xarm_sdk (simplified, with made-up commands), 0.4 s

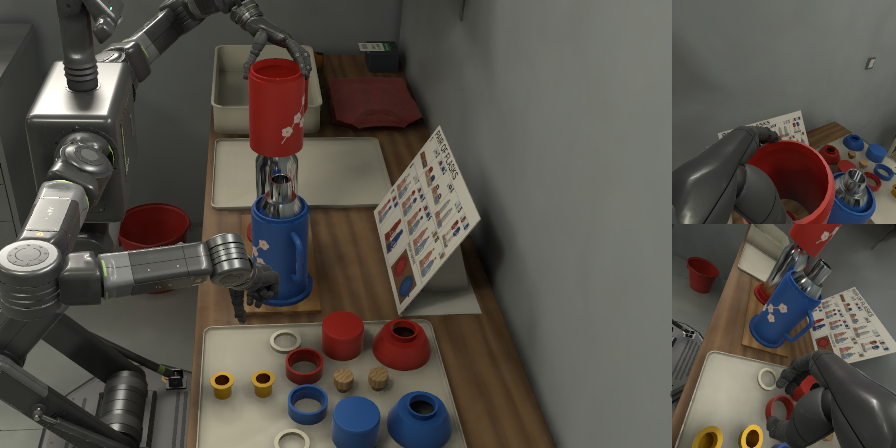R 325 -375 192, 0 0 -100, 43 90 0, 36, tips 15 21 124, 23 72 125, 6 72 125, -10 40 66, -22 39 60. L 394 119 450, -1 -62 -79, -98 18 -13, 96, tips 16 19 119, 21 -112 121, 4 -114 122, -13 -110 121, -28 -105 102. Base. Camera 341 -1526 1181, 10 82 -57, 99 -10 4
right.set_servo_cartesian([324.8, -374.7, 191.9, 179.9, 0.0, 154.6])
right.set_gripper_position(317)
right.move_thumb(15.0, 21.3, 124.3)
right.move_index(23.4, 72.2, 125.5)
right.move_middle(6.0, 71.9, 125.0)
right.move_ring(-9.8, 40.2, 65.6)
right.move_little(-21.6, 39.3, 59.5)
left.set_servo_cartesian([393.9, 118.9, 449.8, -170.7, -37.1, -105.8])
left.set_gripper_position(850)
left.move_thumb(16.0, 19.1, 119.5)
left.move_index(21.1, -111.5, 120.7)
left.move_middle(3.9, -114.1, 121.6)
left.move_ring(-12.6, -109.8, 120.9)
left.move_little(-28.2, -105.0, 101.8)
base.move(0.0, 0.0, 0.0)

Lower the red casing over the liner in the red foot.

right.set_servo_cartesian([324.8, -374.6, 191.9, 180.0, 0.0, 154.6])
right.set_gripper_position(320)
right.move_thumb(15.2, 20.7, 124.3)
right.move_index(23.4, 72.3, 125.5)
right.move_middle(6.0, 71.8, 125.0)
right.move_ring(-9.9, 40.2, 65.7)
right.move_little(-21.4, 39.2, 59.7)
left.set_servo_cartesian([394.0, 120.1, 367.9, -170.7, -36.6, -105.8])
left.move_thumb(11.8, -7.3, 124.3)
left.move_index(20.2, -86.5, 125.7)
left.move_middle(4.9, -96.2, 124.2)
left.move_ring(-9.6, -97.8, 123.9)
left.move_little(-28.5, -106.3, 100.9)
base.move(-0.1, 0.0, 0.0)
